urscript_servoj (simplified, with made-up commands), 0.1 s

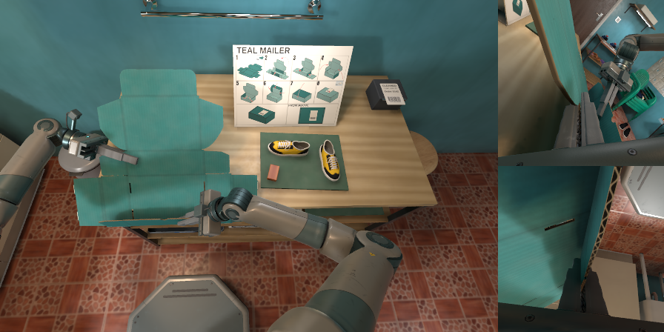R joints 31 46 -71 118 65 -44 146, 405 -46 12, 2 70 -71, -100 -1 -4, 2. L joints 34 25 -30 65 113 -91 137, 584 105 110, -25 -94 -23, -67 0 74, 2. Torso joints 764. Base. Camera 190 -222 830, 45 -5 -89, -3 -100 4
right: servoj([0.5435, 0.7998, -1.2382, 2.0544, 1.1354, -0.7734, 2.5430])
right: rq_move(250)
left: servoj([0.5993, 0.4418, -0.5299, 1.1408, 1.9661, -1.5864, 2.3990])
left: rq_move(250)
set_torso([0.764])
set_base([0.000, 0.000, 0.0000])

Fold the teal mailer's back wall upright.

right: servoj([0.5291, 0.8097, -1.2259, 2.0889, 1.0972, -0.7706, 2.5742])
right: rq_move(255)
left: servoj([0.5663, 0.4526, -0.5062, 1.2018, 1.9142, -1.5320, 2.2430])
left: rq_move(253)
set_base([0.000, 0.000, 0.0003])
